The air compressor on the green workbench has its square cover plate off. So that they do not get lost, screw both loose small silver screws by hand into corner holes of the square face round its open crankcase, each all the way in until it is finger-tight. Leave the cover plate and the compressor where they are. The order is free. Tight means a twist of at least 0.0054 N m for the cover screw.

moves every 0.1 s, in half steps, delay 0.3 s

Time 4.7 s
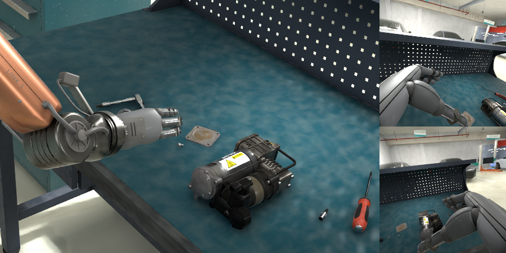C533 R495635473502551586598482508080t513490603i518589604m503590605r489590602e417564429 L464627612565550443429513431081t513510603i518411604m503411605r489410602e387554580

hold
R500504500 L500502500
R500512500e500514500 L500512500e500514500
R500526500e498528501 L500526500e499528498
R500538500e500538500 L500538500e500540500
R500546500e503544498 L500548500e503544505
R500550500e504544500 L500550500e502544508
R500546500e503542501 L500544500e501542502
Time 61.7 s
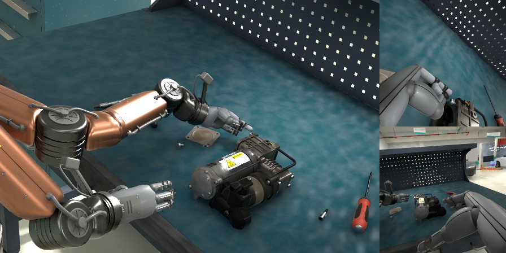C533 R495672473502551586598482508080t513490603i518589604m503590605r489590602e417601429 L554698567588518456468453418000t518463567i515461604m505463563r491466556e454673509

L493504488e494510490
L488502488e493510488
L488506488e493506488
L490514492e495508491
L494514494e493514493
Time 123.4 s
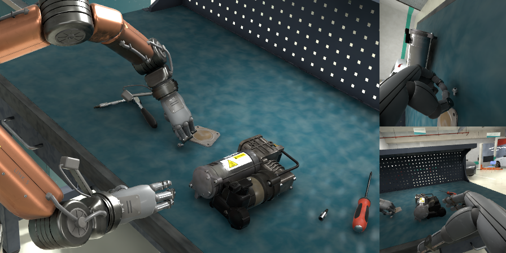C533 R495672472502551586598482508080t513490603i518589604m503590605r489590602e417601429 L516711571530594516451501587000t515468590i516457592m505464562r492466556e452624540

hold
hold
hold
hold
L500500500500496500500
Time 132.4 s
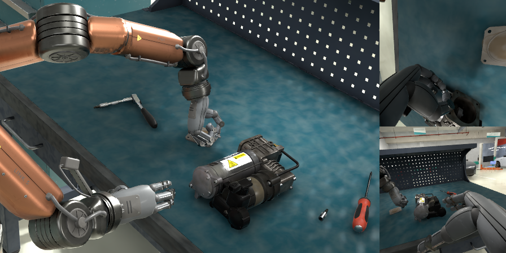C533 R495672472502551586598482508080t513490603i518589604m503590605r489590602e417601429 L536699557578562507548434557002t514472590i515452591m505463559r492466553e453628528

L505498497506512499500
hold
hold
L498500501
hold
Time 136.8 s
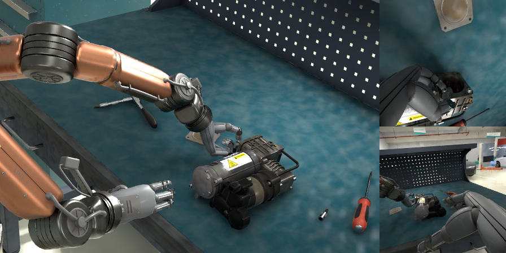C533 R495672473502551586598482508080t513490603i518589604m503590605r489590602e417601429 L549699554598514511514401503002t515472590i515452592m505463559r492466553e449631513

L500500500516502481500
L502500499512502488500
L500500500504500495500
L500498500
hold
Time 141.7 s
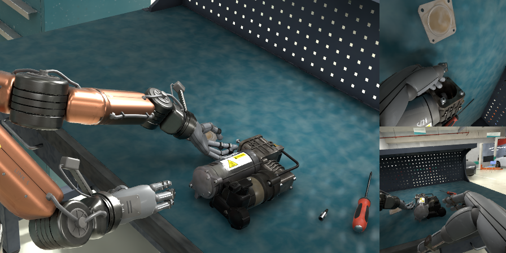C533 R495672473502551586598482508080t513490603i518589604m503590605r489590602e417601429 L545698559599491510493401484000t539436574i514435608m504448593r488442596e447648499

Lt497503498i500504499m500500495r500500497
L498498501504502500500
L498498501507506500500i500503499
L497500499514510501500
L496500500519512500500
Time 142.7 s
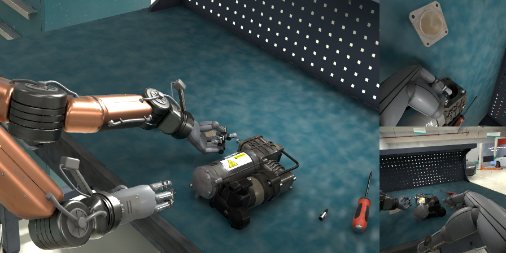C533 R495672472502551586598482508080t513490603i518589604m503590605r489590602e417601429 L544698558600492499492405470000t518463567i515460604m505463562r491466555e446654497

L496500500527516502500
L494498501527518502500e500522500
L494498501527518502500e501512502
L495498503528516499500e501506502
L497498502528516499500e502504503
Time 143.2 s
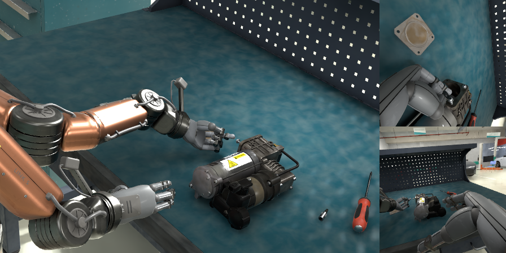C533 R495672472502551586598482508080t513490603i518589604m503590605r489590602e417601429 L542698558598495481486416448000t518463567i515460604m505463562r491466555e445664494

Re498502501 L496500500527518502500
L496500500527518502500e502522503
L494500501526516500500
L496494500526516500500
L496498500524516502500
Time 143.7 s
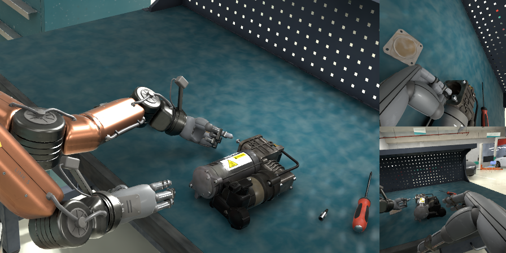C533 R495672472502551586598482508080t513490603i518589604m503590605r489590602e418600429 L541698558593504465477431431000t518463567i515460604m505463562r491466555e446667495

L496498500522514501500e500516504
L497500499516510500500e502500503
L498498501512506500500
hold
hold
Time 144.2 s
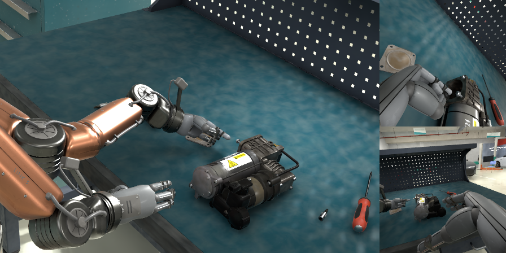C533 R495672472502551586598482508080t513490603i518589604m503590605r489590602e417601429 L540698557587515453466449421000t518463567i515460604m505463562r491466555e446673496

Le500494500
hold
hold
L512494500
L522486501
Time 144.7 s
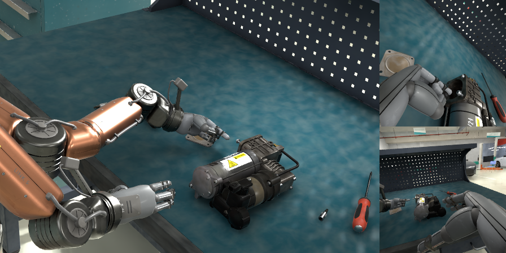C533 R495672472502551586598482508080t513490603i518589604m503590605r489590602e418601429 L539698557586517452464453419000t518463567i515460604m505463562r491466555e446672496

L527484502500502500500
L527486502
L520496495
L512504488
L501506486
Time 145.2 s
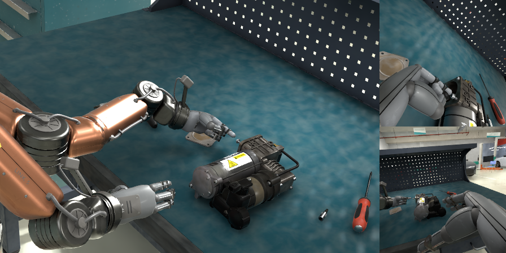C533 R495672472502551586598482508080t513490603i518589604m503590605r489590602e418600429 L543696557585517451463453420000t518463567i515460604m505463562r491466555e448670498

L493502488
L487502489i500501500
L487506489
L489514493i500501500
L495512496i500498501
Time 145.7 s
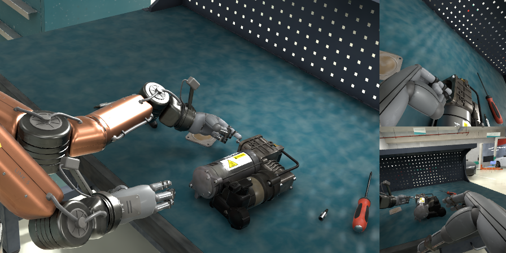C533 R495672472502551586598482508080t513490603i518589604m503590605r489590602e418600429 L546696555586517451463453420000t518463567i514460604m505463562r491466555e448670498

L497514499i500497501
L502514503i499496501
L507512507
L511506510
L511500510
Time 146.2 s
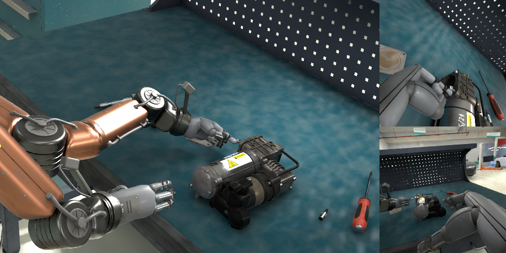C533 R495672472502551586598482508080t513490603i518589604m503590605r489590602e418600429 L543699553585517451463453420000t518463567i515463604m505463562r491466555e446672496

L511494510i499496501
L510488505
L509484504
L502484499i499497501
L497486495
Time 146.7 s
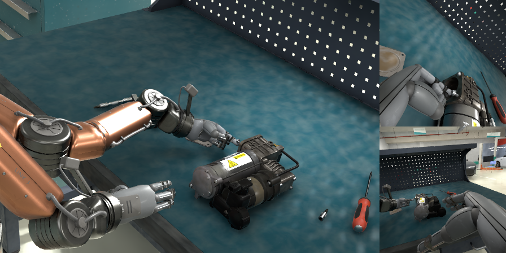C533 R495672473502551586598482508080t513490603i518589604m503590605r489590602e418600429 L546701556585517451463453420000t518463568i515461604m505463562r491466555e448673499

L493488493i499497501
L490492492i499500500
L488498488i500501500
L488504488
L489512490i501505499
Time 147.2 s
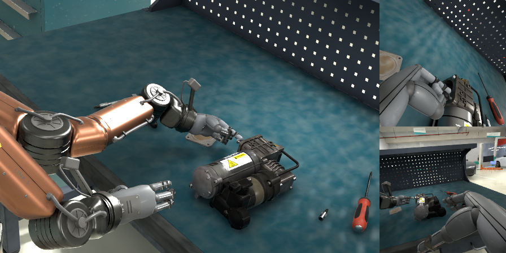C533 R495672472502551586598482508080t513490603i518589604m503590605r489590602e418600429 L546697556585517451463453420000t518463567i514456606m505463562r491466555e448670499

L490520492i501507498
L491526494i500508498
L495530496i500509497
L502530496i499506498
L513508502i500503499
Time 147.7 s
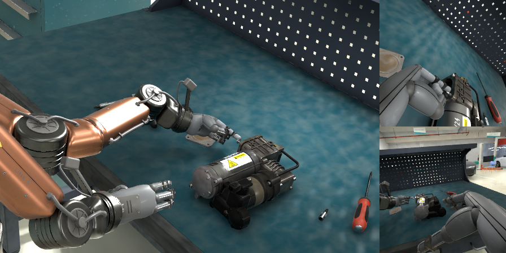C533 R495672473502551586598482508080t513490603i518589604m503590605r489590602e418600429 L545696554586516452463454419000t518463567i515453607m505463562r491466555e446671497

L511500510i500502499
L510494513
L510488508i499500500
L507484503i500501499
L503482498i500501499
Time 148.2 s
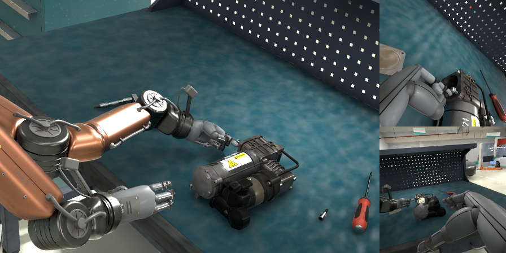C533 R495672472502551586598482508080t513490603i518589604m503590605r489590602e418600429 L545701555585518451463453420000t518463567i515463604m505463562r491466555e447673498

L500484496i500502499
L493488493i499499501
L489494490i499498501
L488500488i499500500
L488506488i500504499
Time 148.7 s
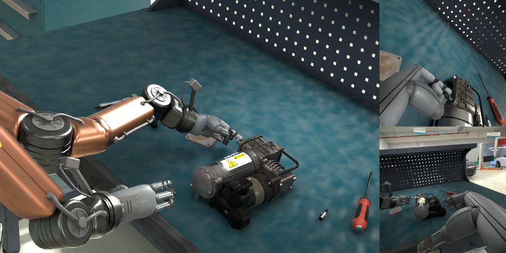C533 R495672473502551586598482508080t513490603i518589604m503590605r489590602e418600429 L547697556585517451463453420000t518463567i514460604m505463562r491466555e448670499

L488514491i501507498
L488522491i501509497
L491526494i501511497
L493530497i501512496
L498532497i501512496
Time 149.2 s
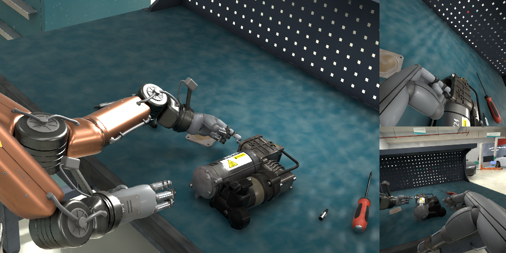C533 R495672473502551586598482508080t513490603i518589604m503590605r489590602e418600429 L545696554586516452463453419000t518463567i514453606m505463562r491466555e447670497

L509512499
L512502504i501505498
L515498505
L515492505i500501499
L511484503
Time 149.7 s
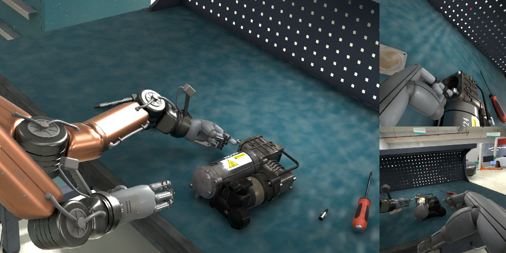C533 R495672472502551586598482508080t513490603i518589604m503590605r489590602e418600429 L544701555586517451463453420000t518464568i515465603m505463562r491466555e447673498

L504478500i500501500
L500478496
L494484490i500502499
L490490487i500501500
L488500488
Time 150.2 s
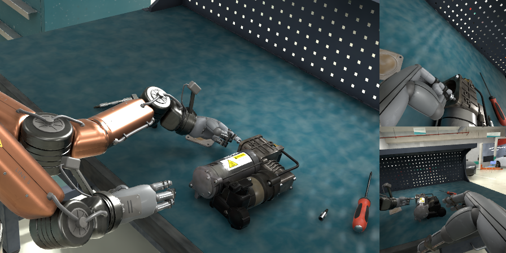C533 R496672473502551586598482508080t513490603i518589604m503590605r489590602e418600429 L547699556586517451464453420000t518464568i515462604m505463562r491466555e448671499

L488506491
L490508495i499498501
L493512497i499497501
L497514499
L502516503
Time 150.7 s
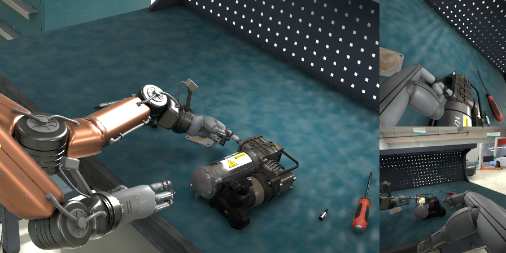C533 R495672472502551586598482508080t513490603i518589604m503590605r489590602e418600429 L545697554585517451463453420000t518463568i515463603m505463562r491466555e447670497

L507512507
L510506508
L511500510i500498501
L512494512
L510488508i500497501
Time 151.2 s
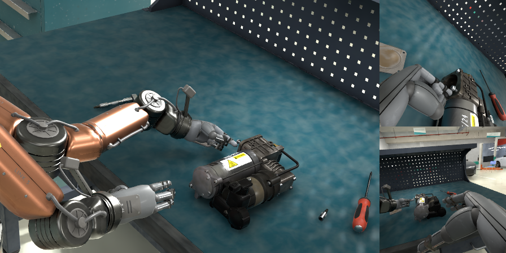C533 R495672473502551586598482508080t513490603i518589604m503590605r489590602e418600429 L544701554585517451463453420000t518463568i515462604m505463562r491466555e446673497

L507486503
L502484499i499499500
L498484497i500501500
L493486493i500501500
L490488492i500502499
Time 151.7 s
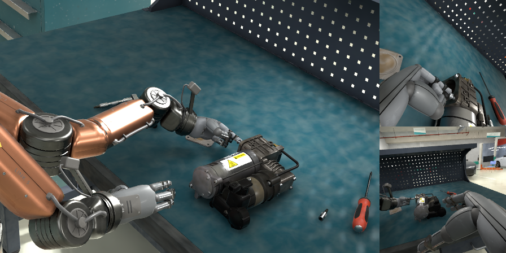C533 R495672472502551586598482508080t513490603i518589604m503590605r489590602e418600429 L547699556585517451463453420000t518463567i515458605m505463562r491466555e448672500

L493492493i500502499
Li500503499
Li500499500
Li500499500
L497500502
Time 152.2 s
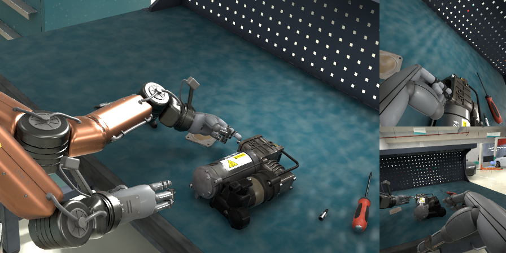C533 R495672473502551586598482508080t513490603i518589604m503590605r489590602e418600429 L546696555585517451463453420000t518463567i514460605m505463562r491466555e447670498

L490496506
L487496510
L498508520i499497501
L510520524
L510518517i500499501
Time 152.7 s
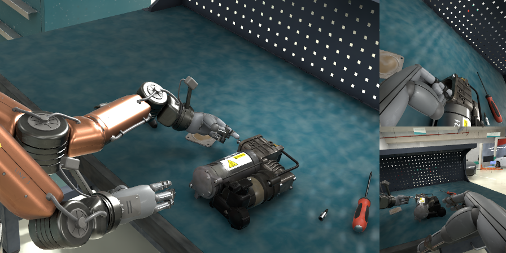C533 R495672472502551586598482508080t513490603i518589604m503590605r489590602e418600429 L544696555585517451463453420000t518463568i515462604m505463562r491466555e447670497

Li500499500
Li500499500
hold
L500496500i500501500
L499484494500498500500
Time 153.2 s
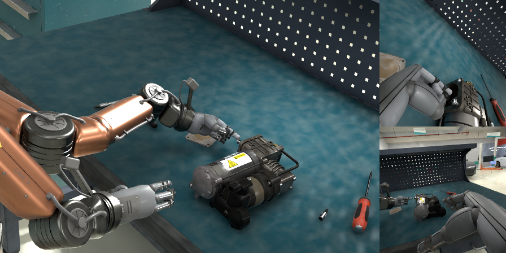C533 R495672472502551586598482508080t513490603i518589604m503590605r489590602e418600429 L546699559585517451463453420000t518463567i515461604m505463562r491466555e449672501

L498474489i500501500
L503484486i500499500
L508502486
L502506485
L493502488i500499501
L488502491
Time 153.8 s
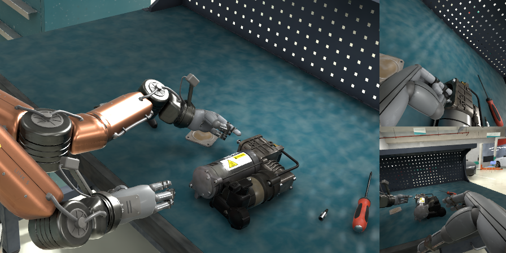C533 R495672472502551586598482508080t513490603i518589604m503590605r489590602e418600429 L546695557586517452464453419000t518463567i515461604m505463562r491466555e448669499

L488506491
L490510492
L495510496i499497501
L498514501
L500516504
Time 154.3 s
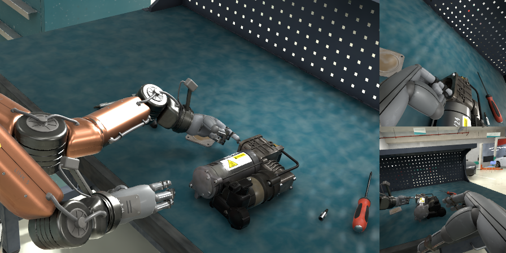C533 R495672472502551586598482508080t513490603i518589604m503590605r489590602e418600429 L544697554586517452464453419000t518463567i515462604m505463562r491466555e446670496

L507512507
L511506510i499497501
L511500510
L512494509
L510488505i500501500
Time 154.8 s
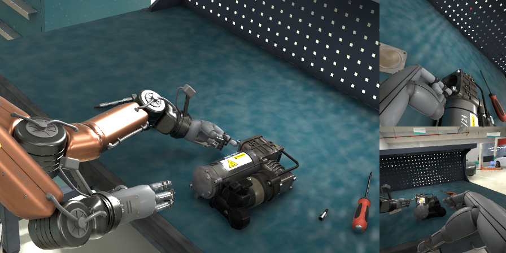C533 R495672472502551586598482508080t513490603i518589604m503590605r489590602e418600429 L544701554586518452464453419000t518463567i514460604m505463562r491466555e446673497

L505486504
L500486500
L498486497
L495486491i500501500
L491490489i500502499
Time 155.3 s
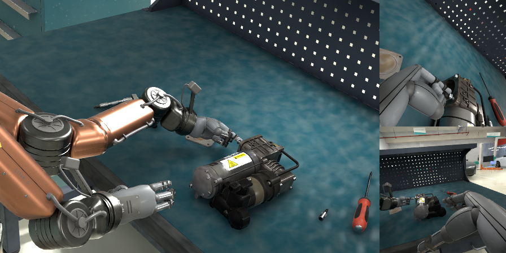C533 R495672472502551586598482508080t513490603i518589604m503590605r489590602e418600429 L547699556586517452464453419000t518463567i514458605m505463562r491466555e448671499

L488498488
L487504489i500502499
L488512491i500499500
L493514497i500499501
L498514501i499497501
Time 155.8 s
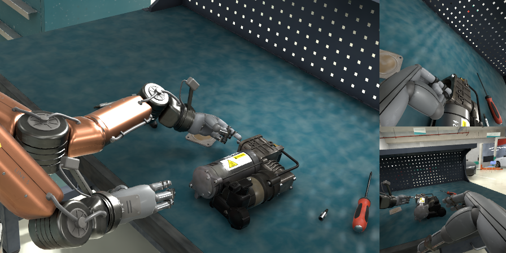C533 R495672473502551586598482508080t513490603i518589604m503590605r489590602e418600429 L546696554586517452464453419000t518463567i514460604m505463562r491466555e447670497

L503516505i499497501
L507514507i499498501
L511508510i499497501
L511500510
L511492510
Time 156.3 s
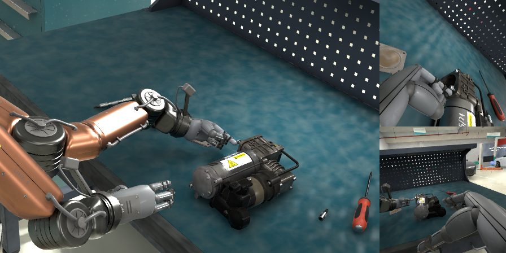C533 R495672472502551586598482508080t513490603i518589604m503590605r489590602e418600429 L544700553586517452464453419000t518463567i515463603m505463562r491466555e446672496

L510488505
L507484503i500499500
L502484499
L499484494
L492488491
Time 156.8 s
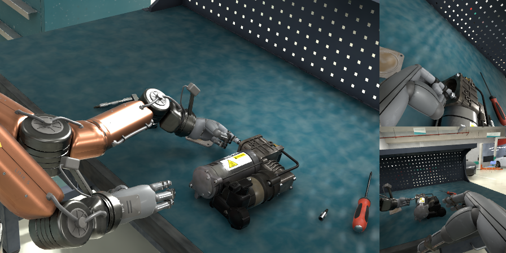C533 R495672473502551586598482508080t513490603i518589604m503590605r489590602e418600429 L547700556586517452464453419000t518463567i515461604m505463562r491466555e448672499

L489492490
L489498490
L488506491
L489510493
L493512497i500499500
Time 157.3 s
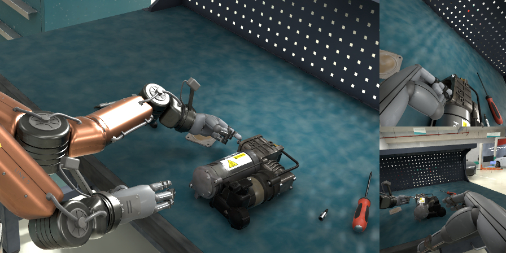C533 R495672472502551586598482508080t513490603i518589604m503590605r489590602e418600429 L546696555586517452464453419000t518463567i515461604m505463562r491466555e447670498

L498514501
L500514504
L507510507
L511506510
L511500510
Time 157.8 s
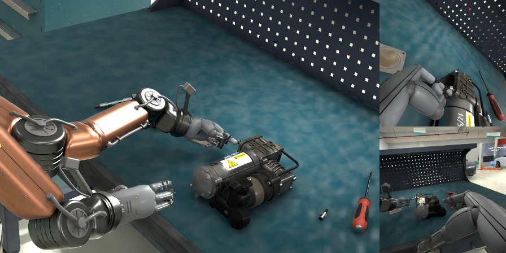C533 R495672472502551586598482508080t513490603i518589604m503590605r489590602e418600429 L544699553586517452464453419000t518464568i515463603m505463562r491466555e446672496

L512494509
L511486507i499497501
L507482503
L501482497i499497501
L497484495i499496501
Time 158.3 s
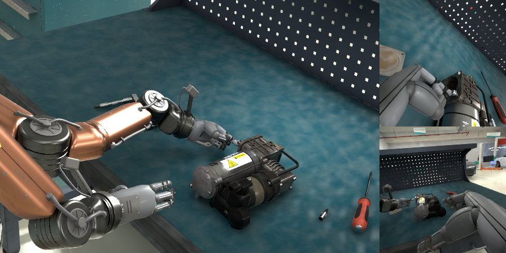C533 R495672473502551586598482508080t513490603i518589604m503590605r489590602e418600429 L546701555586518452464453419000t518464568i515462604m505463562r491466555e448673499

L493488493
L489492490
L489498490
L489506490i500499500
L488514491i500501500
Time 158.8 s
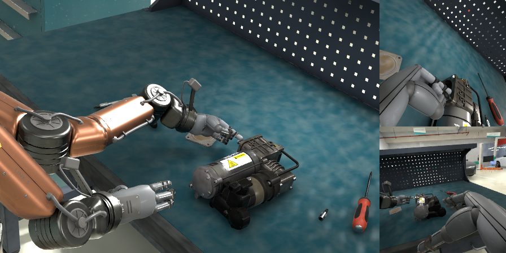C533 R495672472502551586598482508080t513490603i518589604m503590605r489590602e418600429 L547697555586517452464453419000t518463567i514458605m505463562r491466555e448670498

L489520493
L497516499i499497501
L503516505
L507514507i499495501
L511508510
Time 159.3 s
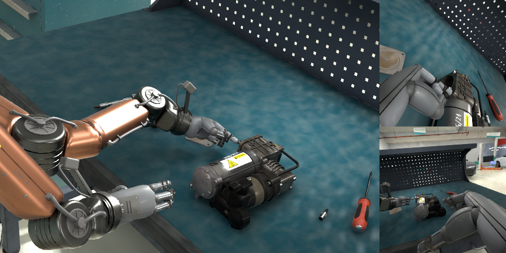C533 R495672472502551586598482508080t513490603i518589604m503590605r489590602e418600429 L544698553586517452464453419000t518463567i515461604m505463562r491466555e446671496

L511500510
L511494510i499495501
L509488506
L507486503
L502484499
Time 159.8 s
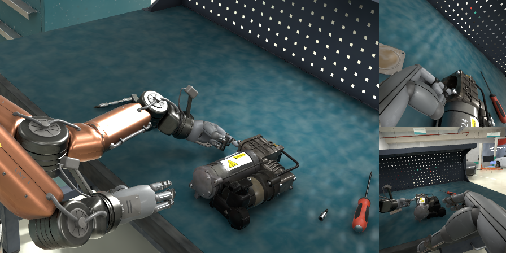C533 R495672473502551586598482508080t513490603i518589604m503590605r489590602e418600429 L546701555586517452464453419000t518463567i514460604m505463562r491466555e447673498

L498484497
L493486493
L490488492
L486490499i499498500
L483492506
